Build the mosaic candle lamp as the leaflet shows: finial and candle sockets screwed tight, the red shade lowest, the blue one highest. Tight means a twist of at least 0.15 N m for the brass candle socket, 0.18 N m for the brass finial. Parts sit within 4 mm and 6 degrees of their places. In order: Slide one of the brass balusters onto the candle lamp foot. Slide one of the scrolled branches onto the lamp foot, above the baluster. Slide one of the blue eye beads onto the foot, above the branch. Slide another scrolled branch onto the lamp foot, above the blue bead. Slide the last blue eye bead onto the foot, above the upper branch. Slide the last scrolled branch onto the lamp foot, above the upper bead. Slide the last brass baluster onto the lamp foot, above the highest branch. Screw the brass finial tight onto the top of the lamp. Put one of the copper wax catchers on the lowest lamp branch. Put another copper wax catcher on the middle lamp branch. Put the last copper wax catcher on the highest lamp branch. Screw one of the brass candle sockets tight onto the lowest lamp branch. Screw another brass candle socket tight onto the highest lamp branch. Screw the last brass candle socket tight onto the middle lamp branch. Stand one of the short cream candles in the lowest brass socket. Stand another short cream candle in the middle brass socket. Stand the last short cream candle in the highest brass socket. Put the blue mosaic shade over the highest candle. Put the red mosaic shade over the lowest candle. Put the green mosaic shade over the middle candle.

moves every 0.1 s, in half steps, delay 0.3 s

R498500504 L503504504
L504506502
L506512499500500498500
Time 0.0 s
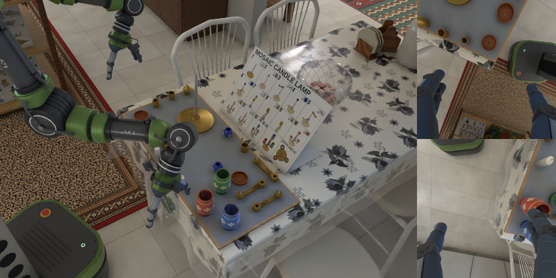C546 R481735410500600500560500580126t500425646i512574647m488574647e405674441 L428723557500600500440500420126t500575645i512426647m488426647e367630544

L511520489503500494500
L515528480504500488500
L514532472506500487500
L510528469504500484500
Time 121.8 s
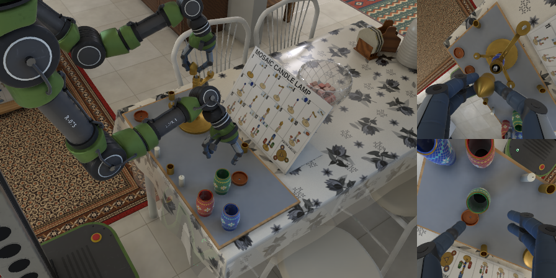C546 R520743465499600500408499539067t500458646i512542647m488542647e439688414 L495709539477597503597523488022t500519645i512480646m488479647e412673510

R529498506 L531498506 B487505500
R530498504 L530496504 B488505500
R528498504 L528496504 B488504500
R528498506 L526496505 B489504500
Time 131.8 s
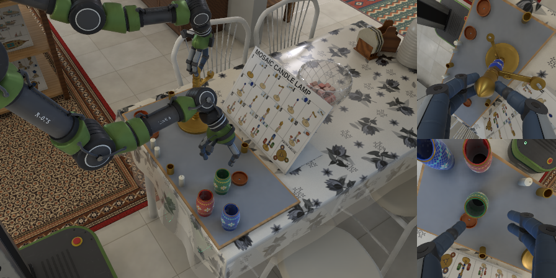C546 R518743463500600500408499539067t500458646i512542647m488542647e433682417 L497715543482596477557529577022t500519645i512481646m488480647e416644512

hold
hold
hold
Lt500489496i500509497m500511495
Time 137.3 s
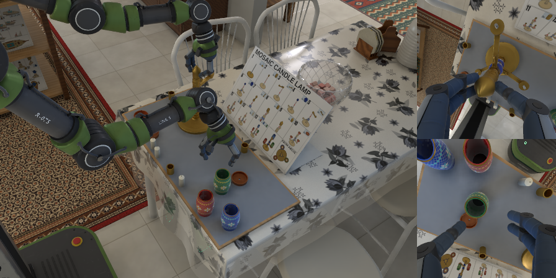C546 R518743463499600500408499539067t500458646i512542647m488542647e433682417 L497715542479596519570528435023t500520645i512480646m488480646e416644513

L490496499498634502500
L490496501500632502500
L490496501500632500500
L490496501500634500500
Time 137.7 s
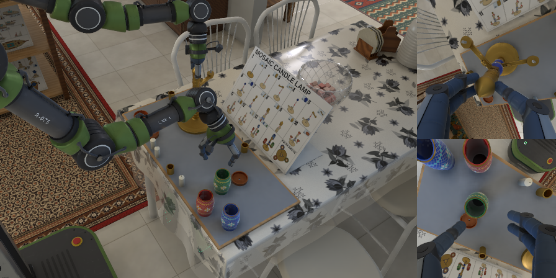C546 R518743463500600500408499539067t500458646i512542647m488542647e433682417 L497715542500596528500528404023t500520645i512480646m488480646e416643513

L492496503500634500500i500509498m500508498
L492496503500634502500
L493496505500632502500
L495496505502634500500
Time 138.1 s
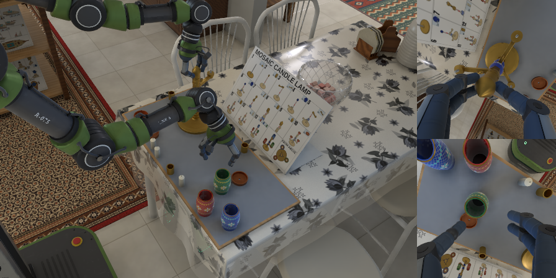C546 R518743463500600500408499539067t500458646i512542647m488542647e433682417 L496715542521596519430528434023t500521645i512481646m488481646e417642513

L497496506502634500500
L497496506502634500500
L499496504502634500500
L499496504502634498500
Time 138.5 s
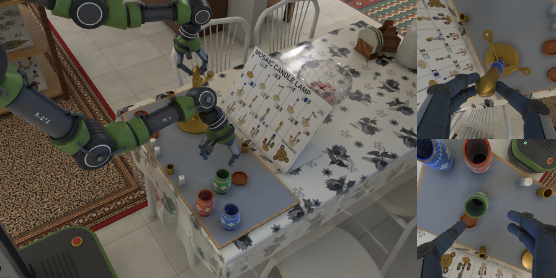C546 R518743463500600500408499539067t500458646i512542647m488542647e433682417 L496715543528596497404528505023t500521645i512481647m488481646e418640514

L502496502502634498500
L502496502502634498500
L502496500502634498500
L504496501502634496500
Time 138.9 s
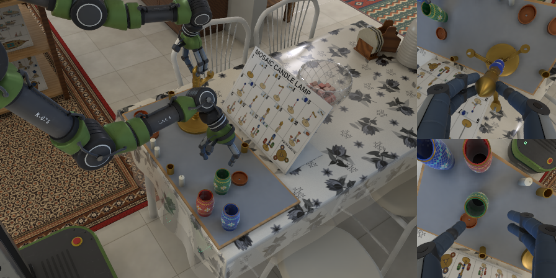C546 R518743463500600500408499539067t500458646i512542647m488542647e433682417 L496715543517596477439529574023t500521645i512481647m488481646e417641513

L504496499501634496500
L502496496501634496500
L502496496501634496500
L503496494501626496500
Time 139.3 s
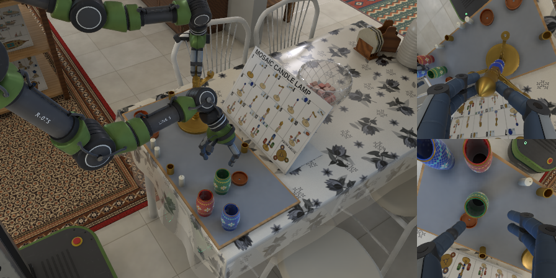C546 R518743463499600500408499539067t500458646i512542647m488542647e433682417 L497715543495596471512529595023t500521645i512481647m488481646e417643513

L502496496501588496500
L500496498501544496500
hold
hold
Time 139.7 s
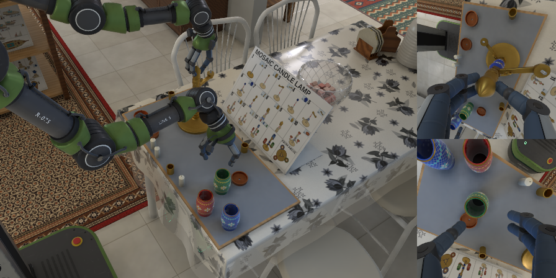C546 R518743463499600500408499539067t500458646i512542647m488542647e433682417 L497715543477596483576529558023t500521645i512481647m488481646e416644512

hold
Lt500491497i500507497m500506498
L498496500500496500500t500497499i500503499m500502499
L496496499500470500500t500501500i500499500m500499500
L494496501500436500500t500503500i500498500m500498500
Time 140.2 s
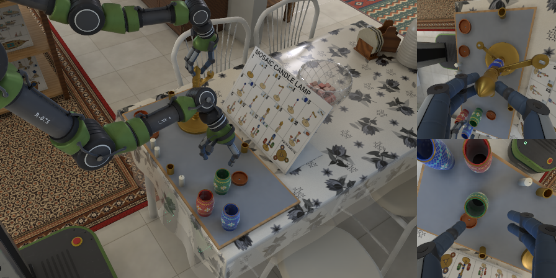C546 R518743463500600500408499539067t500458646i512542647m488542647e433682417 L497715543476596485582528549023t500521645i512480647m488480647e415645512

L492496501500402500500t500504500i500497500m500497500
L492496503502382500500t500504500i500496500m500496500
L490498501502372500500t500505501i500494500m500495500
L490498501502368500500t500503501i500496500
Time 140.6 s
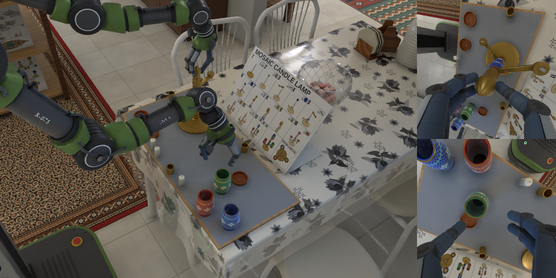C546 R518743463500600500408499539067t500458646i512542647m488542647e433682417 L497715543480596480569529567027t500523645i512478647m488478647e416644512

L490498499502366500500
L490498499502366502500
L490498497502368502500
L490496497500368502500
